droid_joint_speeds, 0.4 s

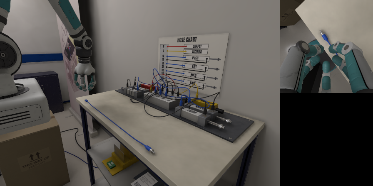R joints -36 15 126 15 33 112, 394 290 99, 0 18 -98, 2 -98 -18, 28, tips 0 -22 146, 21 -7 147, 12 18 146, -13 18 146, -21 -7 146. Torso joints 720. Base. Camera 130 -552 324, 59 75 -30, 79 -62 -1

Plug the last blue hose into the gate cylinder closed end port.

[-0.01, 0.19, 0.03, 0.17, -0.21, -0.15, 0.82, 0.000, 0.000, 0.000, 0.000, 0.000, 0.000, 0.000, 0.000, 0.000, 0.000, 0.000, 0.000, 0.000, 0.000, 0.000, 0.000, 0.000, 0.000, 0.000]
